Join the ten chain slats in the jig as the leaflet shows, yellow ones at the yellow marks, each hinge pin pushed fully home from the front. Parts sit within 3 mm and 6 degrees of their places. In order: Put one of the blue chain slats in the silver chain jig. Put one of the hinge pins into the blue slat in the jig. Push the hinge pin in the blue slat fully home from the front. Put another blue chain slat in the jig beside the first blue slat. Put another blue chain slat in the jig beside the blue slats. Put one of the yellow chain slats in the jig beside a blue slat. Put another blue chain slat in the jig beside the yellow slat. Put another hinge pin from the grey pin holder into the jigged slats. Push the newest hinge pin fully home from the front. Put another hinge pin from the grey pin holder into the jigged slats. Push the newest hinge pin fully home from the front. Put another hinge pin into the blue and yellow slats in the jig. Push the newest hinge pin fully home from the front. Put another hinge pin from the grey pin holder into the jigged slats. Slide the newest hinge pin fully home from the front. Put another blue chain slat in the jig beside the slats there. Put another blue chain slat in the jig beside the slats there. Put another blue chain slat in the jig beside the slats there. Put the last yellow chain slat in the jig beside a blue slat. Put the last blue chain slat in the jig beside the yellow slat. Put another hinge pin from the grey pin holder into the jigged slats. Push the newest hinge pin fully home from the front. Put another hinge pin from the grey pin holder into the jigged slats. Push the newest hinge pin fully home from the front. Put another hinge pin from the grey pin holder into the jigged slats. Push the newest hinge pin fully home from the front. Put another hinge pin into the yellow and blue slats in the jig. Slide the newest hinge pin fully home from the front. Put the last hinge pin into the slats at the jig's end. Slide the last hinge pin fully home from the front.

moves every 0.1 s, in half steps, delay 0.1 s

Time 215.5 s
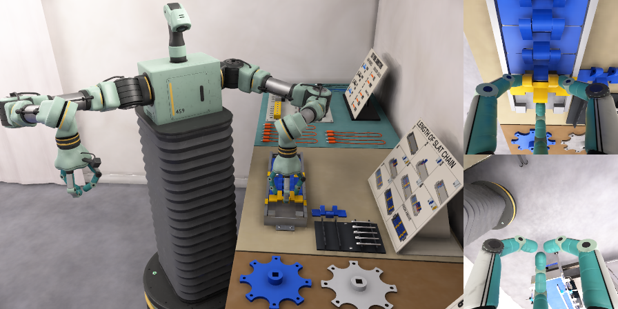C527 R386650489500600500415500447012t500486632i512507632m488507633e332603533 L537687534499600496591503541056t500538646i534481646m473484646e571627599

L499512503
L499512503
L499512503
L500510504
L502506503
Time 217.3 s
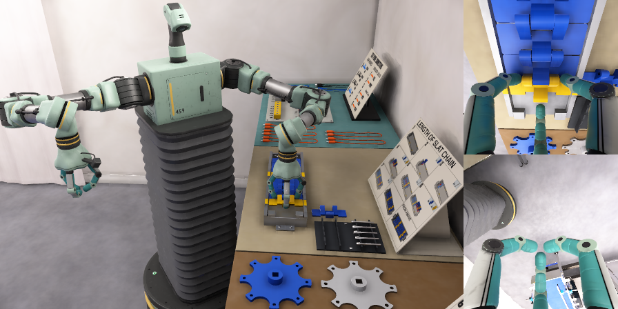C527 R386650489500600500415500447012t500486632i512507632m488507633e332603533 L537691534499600496591503541072t500545646i539478646m464479646e571629599

L500472504t500499500
L511454503i501499500m499499501
L532440499i498501500
L568444496502500499500
L612460492504500500500
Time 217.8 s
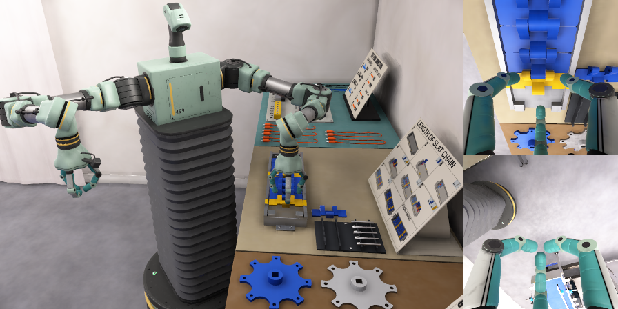C527 R386650489500600500415500447012t500486632i512507632m488507633e332603533 L541683534499600496591502541073t500544646i540477647m462478647e572624600

L645480491506500499500
L665492490506500499500
L652510491
L616536494503500498500
L570554499
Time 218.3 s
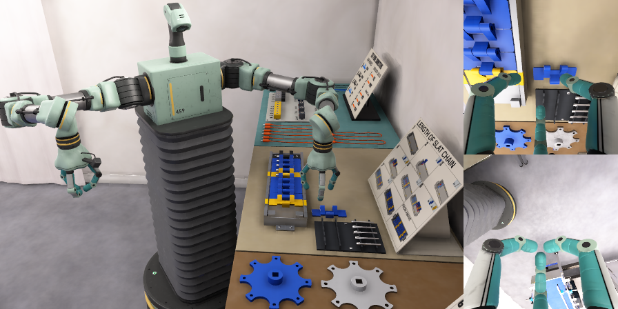C527 R386650489500600500415500447012t500486632i512507632m488507633e332603533 L569682531499600500591501541072t500544646i539478647m462478647e574620602

L533556501
L513540502
hold
hold
hold
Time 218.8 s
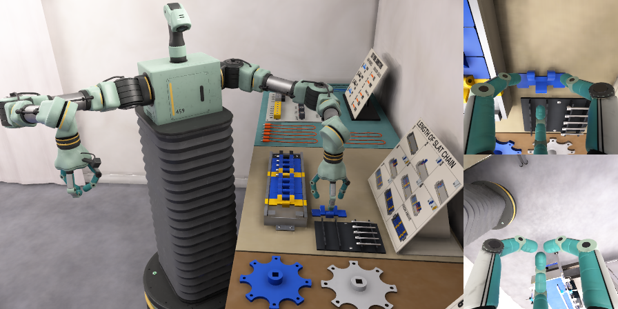C527 R386650489500600500415500447012t500486632i512507632m488507633e331603533 L573690531500600500591500540072t500544646i539478647m462478647e573624601

hold
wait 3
L500518504
L500536504500498500500
L500552504
L501550502
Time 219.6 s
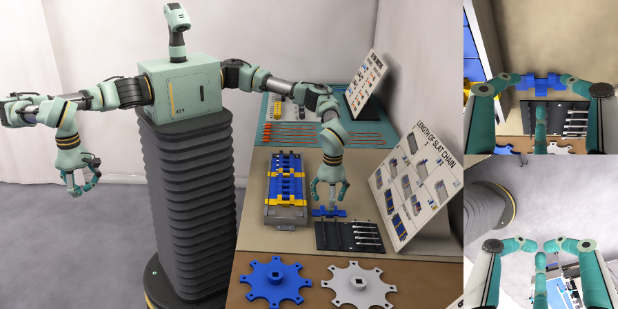C527 R386650489500600500415500447012t500486632i512507632m488507633e331603533 L573695531500600500591499541072t500544646i539478647m462478647e573627601

L499536503
hold
hold
hold
hold
Lt500496500i496502500m504503500
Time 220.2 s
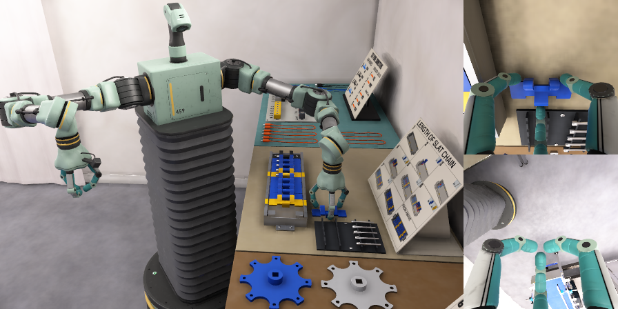C527 R386650489500600500415500447012t500486632i512507632m488507633e331603533 L573700531500600500591499541072t500544646i539478647m462478647e572629601

Lt500495500
Li496502500m504503500
Lt500495500i496503500m505503500
Lt500498500i497502500m503502499
Lt500493499i491506498m510506498
Lt500488497i484509495m516509495
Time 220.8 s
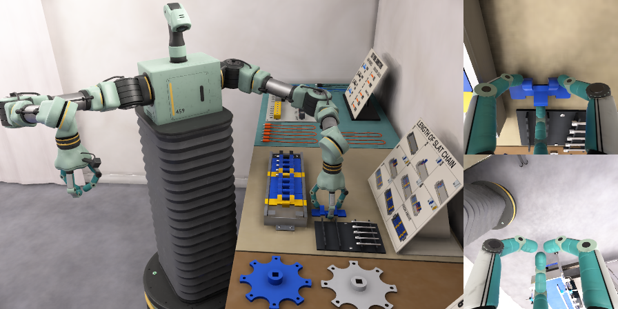C527 R386650489500600500415500447012t500486632i512507632m488507633e331603533 L573700531500600500591499541064t500540647i535479647m466480647e572629601

Lt500486496i482510494m517510494
L501494502i484511495m513508495
L501478502m512505497
L499454503i486512495m510505497
L499422503i487512495
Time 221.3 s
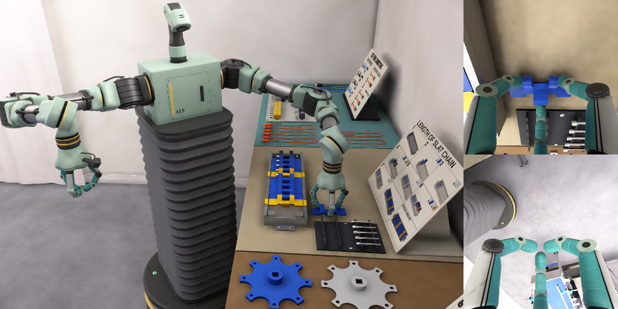C527 R386650489500600500415500447012t500486632i512507632m488507633e331603533 L573698531500600500591499541056t500538646i532480646m472484645e572628601

L489396502
L455394495
L413406488501502502500i487513495
L365438479
L337468476500504500500i488514495m510505497
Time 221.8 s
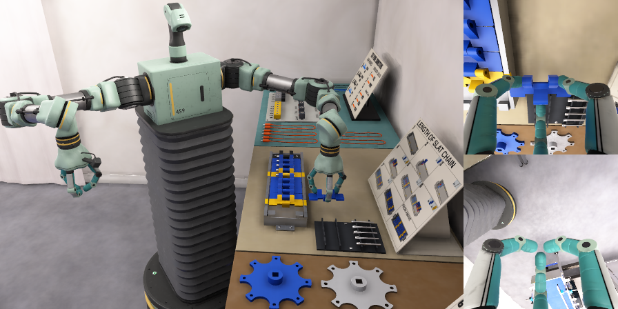C527 R386650489500600500415500447012t500486632i512507632m488507633e331603533 L566681530500600500591500541056t500538646i532480646m472484645e573618599

L332496474500504500500
L347516477
L395530485
L442534493
L479526501i488515495m508505497
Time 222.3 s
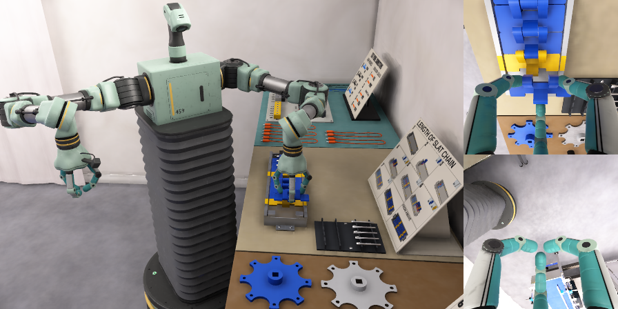C527 R385650488500600500415500447012t500486632i512507632m488507633e332603533 L537682525501600501592499539056t500538646i533481646m472484645e565622589

hold
hold
hold
Lm507504498
hold
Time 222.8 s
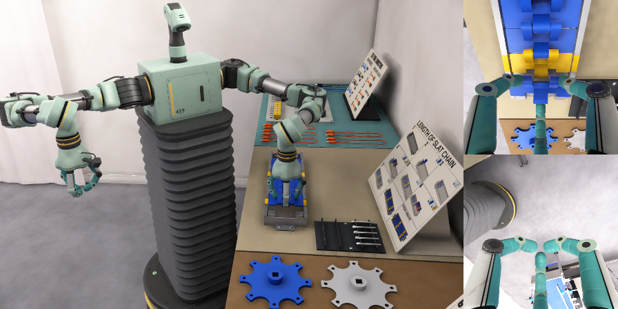C527 R386650489500600500415500447012t500486632i512507632m488507633e332603533 L536684525500600500592500539056t500539646i534481646m473484645e565623589

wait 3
Lm506504498
hold
hold
L501500502i488515495m505503499
L501502502498498501500
L502506503
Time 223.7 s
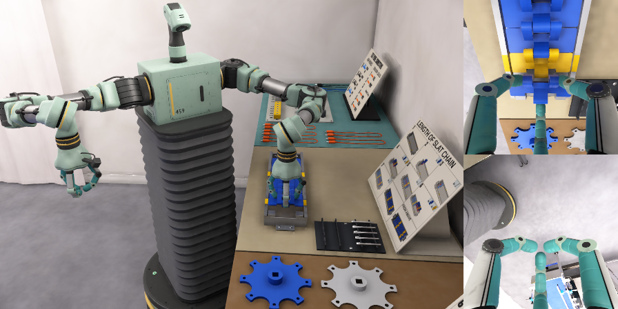C527 R386650489500600500415500447012t500486632i512507632m488507633e332603533 L536685525500600500592500539057t500539646i534482646m472484646e565623589

L502508503
L502510503
L499512503
L499512503t501487497m504504499
L499512503
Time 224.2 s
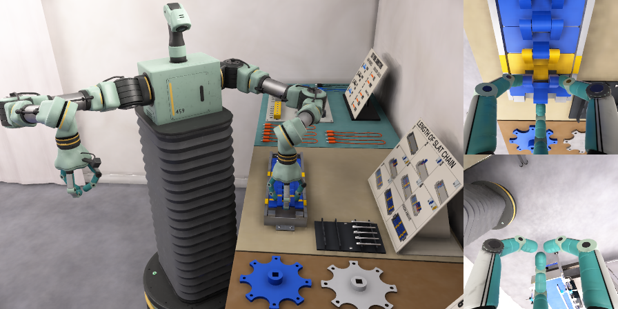C527 R386650489500600500415500447012t500486632i512507632m488507633e332603533 L536687525500600500592500540057t500539646i534482646m472484646e565625589

L500512504
L500512504
L500512504
L501512502
L501510502
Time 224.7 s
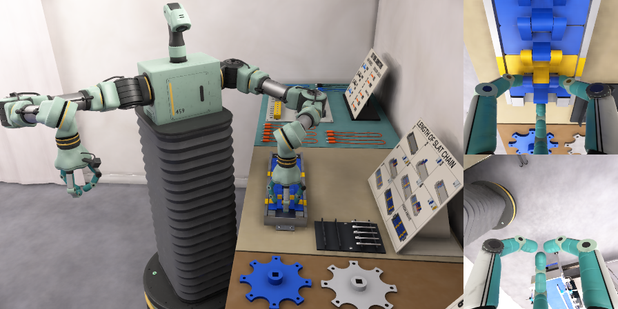C527 R386650489500600500415500447012t500486632i512507632m488507633e332603533 L536690525500600500592500540057t500539646i534482646m472484646e565627590

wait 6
L502498503
hold
hold
Lt500493498i494507498m502502499
Lt500501500i500501500m500501500
Lt500502500i501499500m499499500
Lt500503500i502499500m497499500
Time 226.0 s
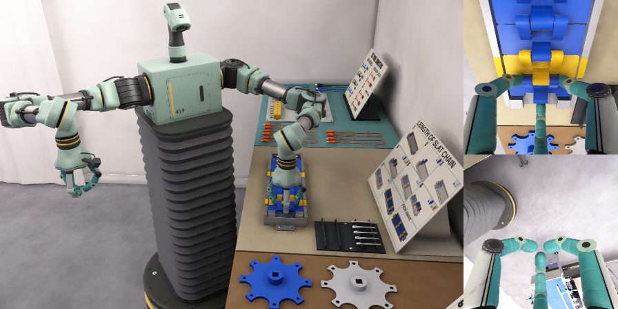C527 R386650489500600500415500447012t500486632i512507632m488507633e332603533 L536691525500600500592500540059t500540646i535481646m471484646e565628590

Lt500503500i503499500m496498500
Lt500504500i504498500m492495500
Lt500502500i504498500
Li504498500m495496500
L500488504i503498501m497498500
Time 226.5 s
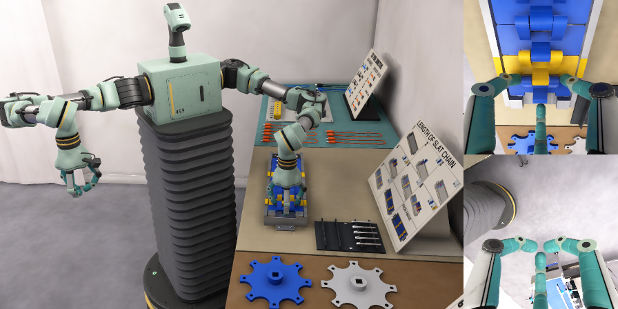C527 R386650489500600500415500447012t500486632i512507632m488507633e332603533 L536691525500600500592500540070t500544646i538478646m464479646e565628590

L500470504i503498501
L509444515500504500500i500499501
L525422536500510500500i498501500
L547414569500522500500i497501500
L574418605500534500500i498501500
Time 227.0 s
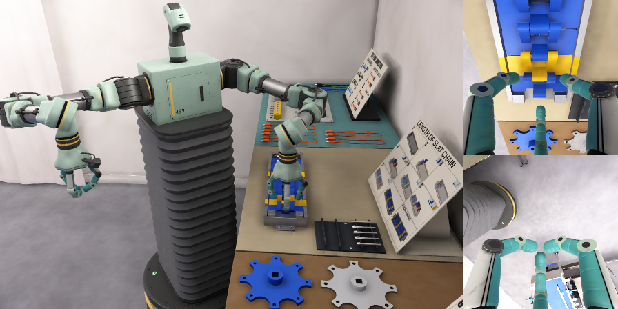C527 R386650488500600500415500447012t500486632i512507632m488507633e332603533 L538683527500600500593500538073t500544646i540477647m462478646e569621593

L591428632500544500500
L602434646500550500500
L604436650501550502500
L604436650501552502500
L604436650503550501500
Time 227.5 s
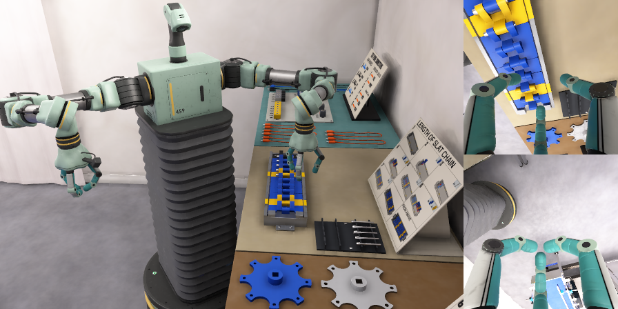C527 R386650489500600500415500447012t500486632i512507632m488507633e332603533 L556669552500600499600500508072t500544646i539478647m462478646e583610622

L605436652502552499500
L605436652502552499500
L605436652502552499500
L600438648502550499500
L596440641502548499500
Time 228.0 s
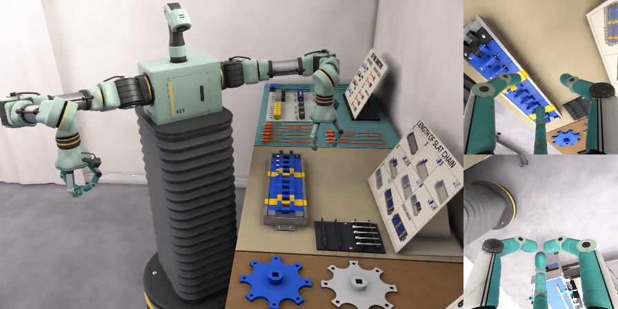C527 R386650489500600500415500447012t500486632i512507632m488507633e332603533 L578657582500600500596500474072t500544646i538478647m462478646e585604655

L576452613501540502500
L547468572
hold
L506494510502504499500
hold
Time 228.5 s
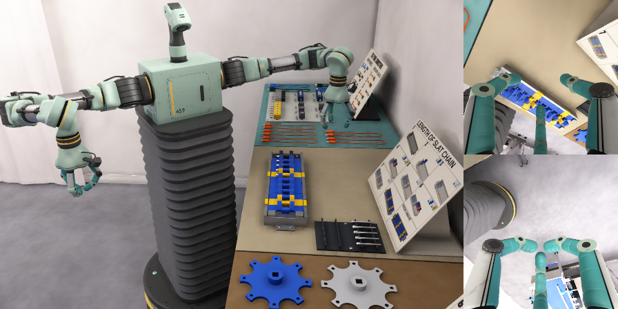C527 R386650489500600500415500447012t500486632i512507632m488507633e332603533 L590649599499600500589501454072t500544646i538478647m462478646e583604668

hold
hold
B501498504
B502494512
B504489521
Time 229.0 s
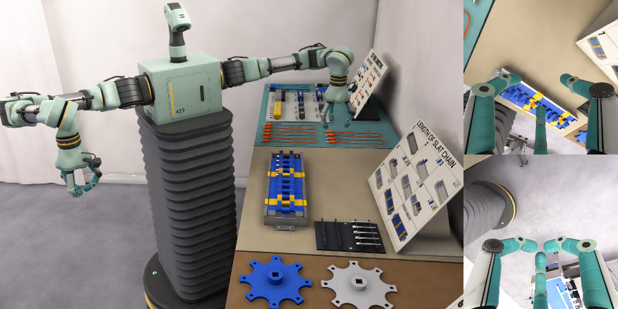C527 R387650488500600500416500446012t500486632i512507632m488507633e332603530 L590650600500600500589500455072t500544646i538478647m462478646e582604669

B506485530
B508480539
B509476548
B511472555
B513469562
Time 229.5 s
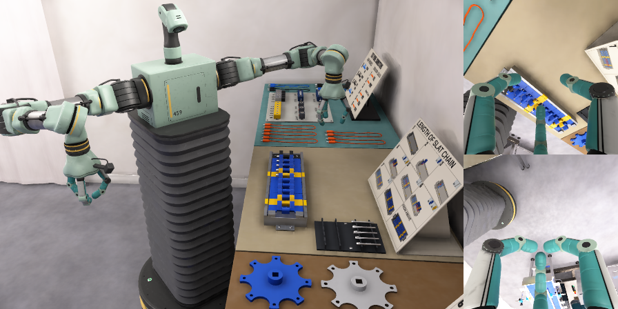C527 R399650474500600500423500436012t500486632i512507632m488507633e341603507 L586650611500600500594500467072t500544646i538478647m462478646e567604679

B515466569
B516464574
B517462578
B517460582
B518458586
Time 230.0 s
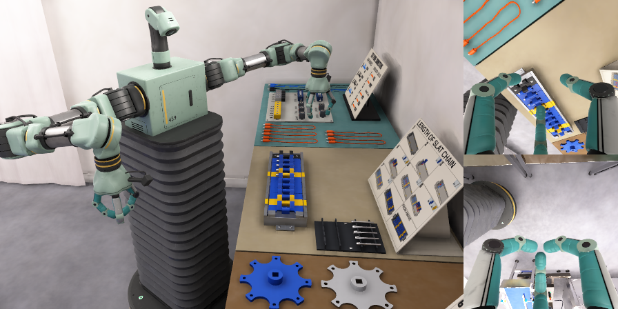C527 R429650452500600500442500419012t500486632i512507632m488507633e365603468 L575650632500600500600500492072t500544646i538478647m462478646e538604694

B519457587
B519457588
L499498498 B519457587
B519458586
B518459584
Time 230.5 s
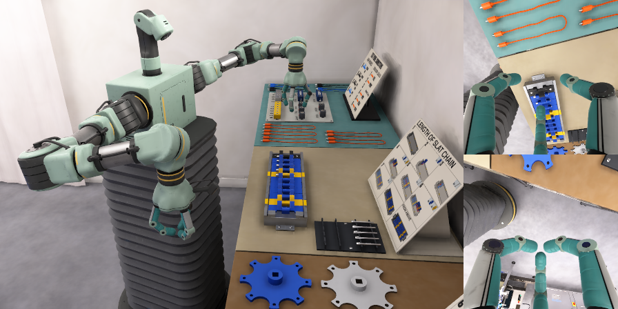C527 R470650437500600500470500405012t500486632i512507632m488507633e405603432 L554649652500600500597500523072t500544646i538478647m462478646e501604700

B517460581
B516462577
B516465572
B514468566
B512470559
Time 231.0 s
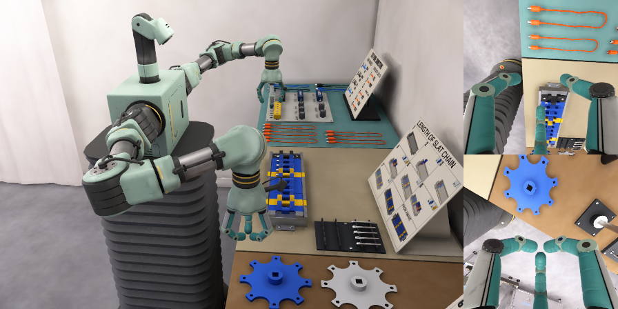C527 R509650434500600500497500400012t500486632i512507632m488507633e447603413 L531649664500600500588500548072t500544646i538478647m462478646e468604697

B510474552
B509478544
B507482536
B505486527
B503491518
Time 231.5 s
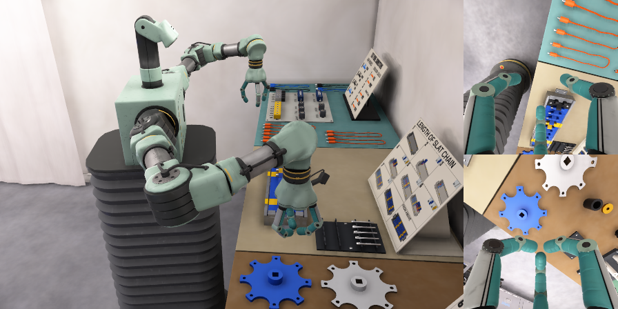C527 R533650437500600500513500401012t500486632i512507632m488507633e471603406 L517649668500600500579500562072t500544646i538478647m462478646e450604691

B502496508
hold
hold
hold
hold
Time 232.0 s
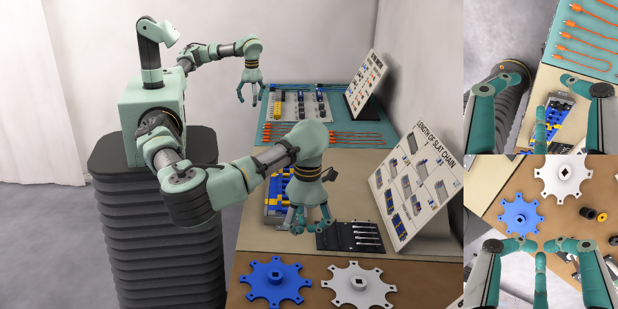C527 R536650439500600500515500401012t500486632i512507632m488507633e474603406 L515650669500600500577500564072t500544646i538478647m462478646e449604690

hold
R527514533500504500500
R555528567500508500500
R585544605500512500500
R600552624500514500500
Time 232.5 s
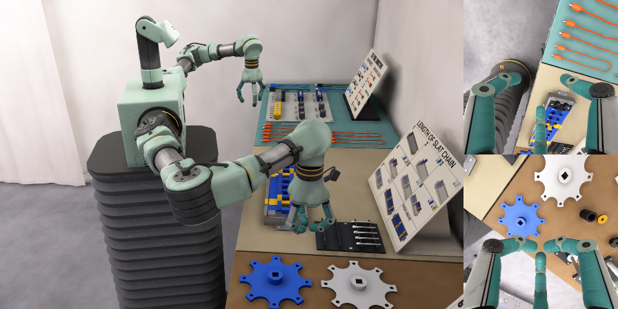C527 R540652444500600500513500401012t500486632i512507632m488507633e483601410 L515649669500600500577500564072t500544646i538478647m462478646e449604690

R609556635500514500500
R608558638502516499500
R610558637502516499500
R609558635502516499500
R610558637501516497500
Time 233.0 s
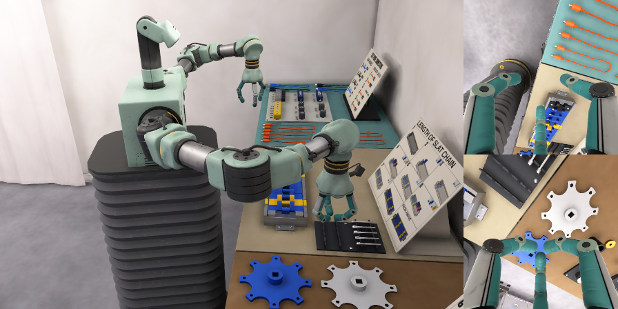C527 R562664470499600500503500400012t500486632i512507632m488507633e509603429 L515650669500600500577500564072t500544646i538478647m462478646e449604690

R610558637501516497500
R610558637501516497500
R610558634501516497500
R602566625501514497500
R589576607501512497500
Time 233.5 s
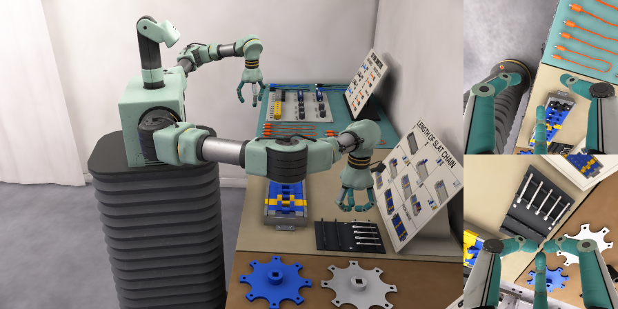C527 R585676496499600500492500400012t500486632i512507632m488507633e529611459 L515650669500600500577500564072t500544646i538478647m462478646e449604690

R559588574
R534592540
R512582512
R502562499
R498536497
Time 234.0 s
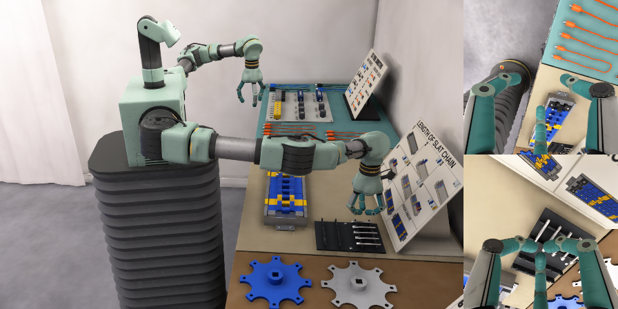C527 R595693509499600500488500401012t500486632i512507632m488507633e533622476 L515650670500600500577500564072t500544646i538478647m462478646e449604690

hold
hold
hold
hold
hold
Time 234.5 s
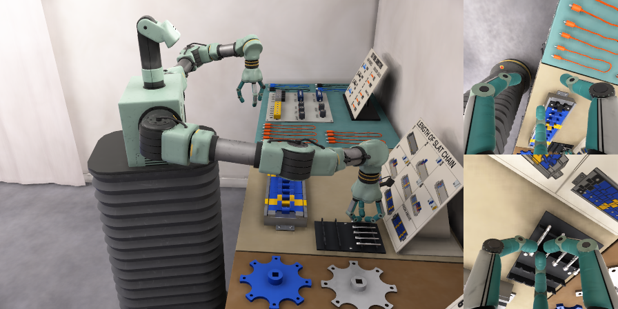C527 R595696509500600500488500401012t500486632i512507632m488507633e533623477 L515650670500600500577500564072t500544646i538478647m462478646e449604690

hold
hold
hold
R495496496
hold
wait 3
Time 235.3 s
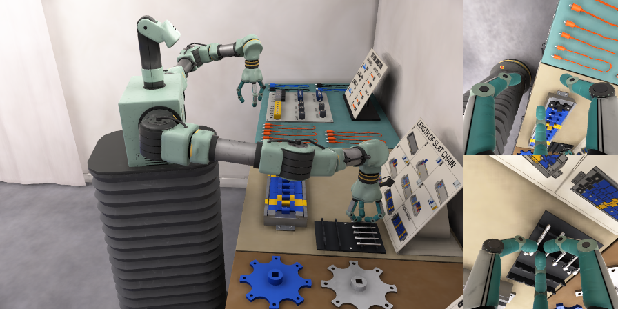C527 R595696508500600500488500401012t500486632i512507632m488507633e533623476 L515650669500600500577500564072t500544646i538478647m462478646e449604690

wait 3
R497500499500502500500
R497506499
R496510500
R496512500
R497512499
R496510498
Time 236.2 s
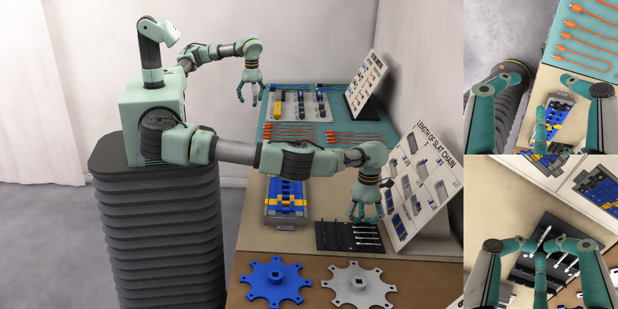C527 R595698509500600500487500401012t500486632i512507632m488507633e533624477 L515650669500600500577500564072t500544646i538478647m462478646e449604690

R496510498
R496510498
R496508498
R496506498
hold
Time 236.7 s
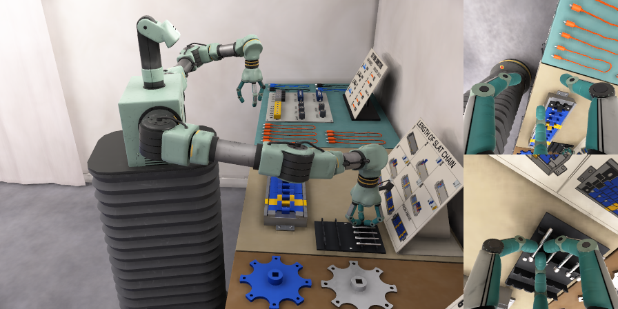C527 R595700509500600500487500401012t500486632i512507632m488507632e533626478 L515650669500600500577500564072t500544646i538478647m462478646e449604690

hold
Rm499501502
hold
Rt500504500i497498500m502499502
Rt500505500i496498500m503498501
Ri496498500
Rt500499500i496497500m503498501
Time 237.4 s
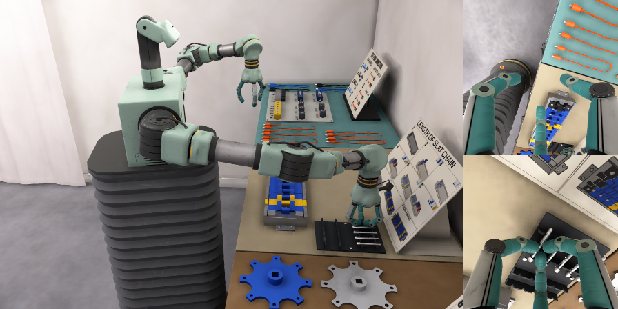C527 R595700509500600500487500401007t500489632i509506633m491506632e533626478 L515650669500600500577500564072t500544646i538478647m462478646e449604690

Ri496497500m503497501
Ri495496499m503497500
Rm504496500
Rt500502499i498498497m501498498
Rt500504498i495497495m504497496
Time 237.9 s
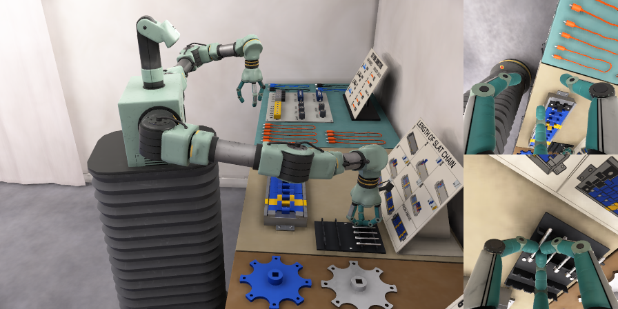C527 R595700508500600500487500401003t500487632i506504634m494504633e533626478 L515650669500600500577500564072t500544646i538478647m462478646e449604690

hold
R497498499
R496484498
R496462498
R494426501t500502499i496497497m503497498
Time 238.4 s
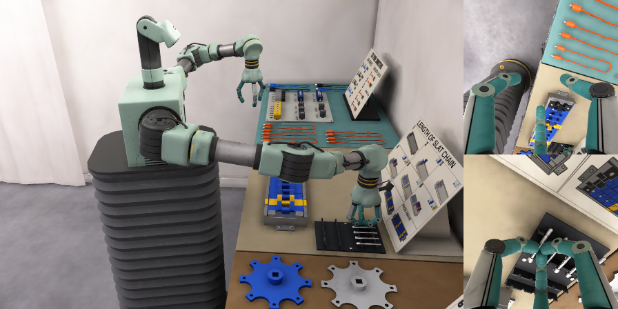C527 R595700509500600500487500401003t500488632i506505633m493505632e533625477 L515650669500600500577500564072t500544646i538478647m462478646e449604690

R484402508i497497497m502497498
R451408535
R416430561
R383460588498500501500
R366480603
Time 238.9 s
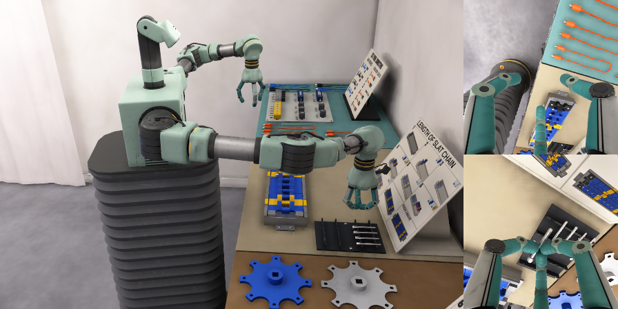C527 R588685515500600500487500401003t500488632i506505633m493505632e533615470 L515650669500600500577500564072t500544646i538478647m462478646e449604690

R357492611i496497497m503497497e503512512
R355496615i497497497m502497498e505518527
R353498616
R352498614
R352498614
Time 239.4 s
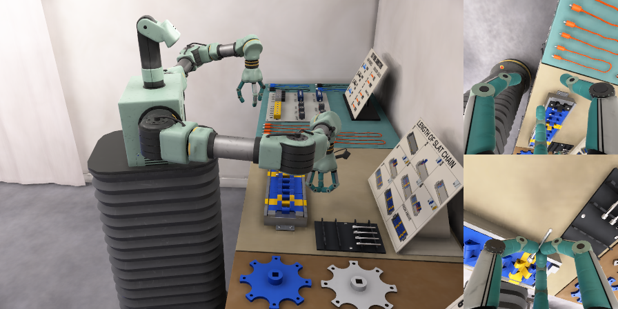C527 R561683538500600499487499401003t500488632i506505633m493505632e533617474 L515650669500600500577500564072t500544646i538478647m462478646e449604690

R352498614
R353498616
R355500612
R377520594
R405542570
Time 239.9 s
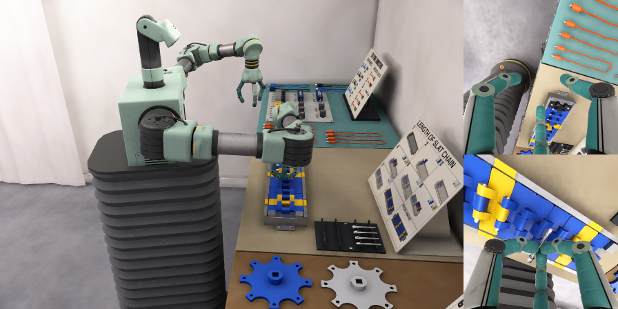C527 R533684561500600499487499401003t500488632i506505633m493505632e535620493 L515650669500600500577500564072t500544646i538478647m462478646e449604690

R442554540
R471550518
R489534505
hold
hold
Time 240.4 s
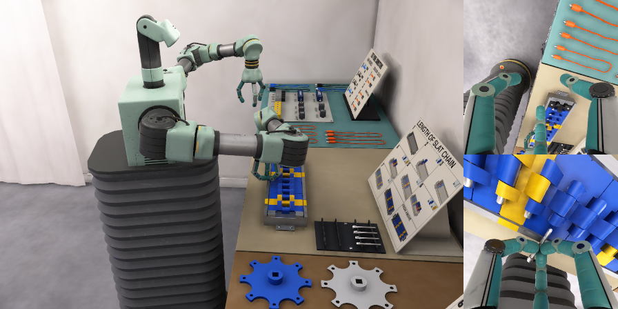C527 R523693569500600499487499401003t500488632i506505633m493505632e534627500 L515650669500600500577500564072t500544646i538478647m462478646e449604690

hold
hold
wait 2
R501498497
hold
hold
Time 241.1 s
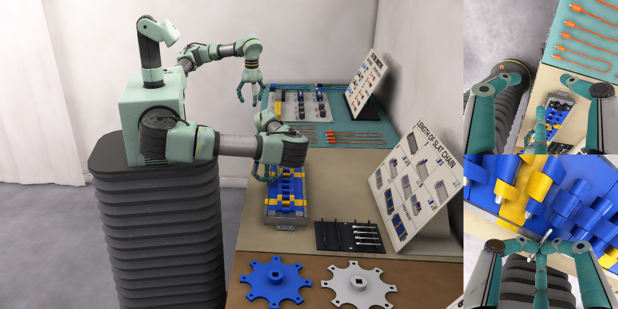C527 R523693569500600499487499401003t500488632i506505633m493505632e534627500 L515650669500600500577500564072t500544646i538478647m462478646e449604690

R499496498
R499496498
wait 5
R501498497
R502500496502498499500
R504500495
R504500495
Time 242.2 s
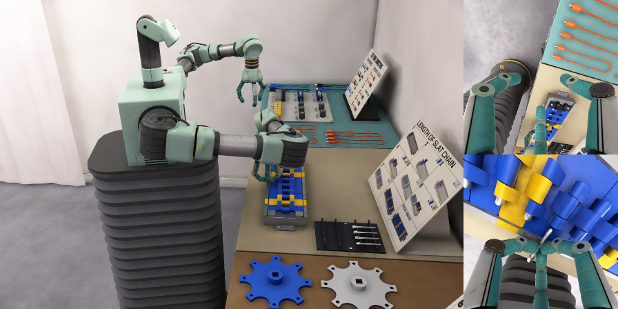C527 R524693569500600500487500401003t500488632i506505633m493505632e534627499 L515650669500600500577500564072t500544646i538478647m462478646e449604690

R505498497
R505498497
R505496497
R505496497
R505496497
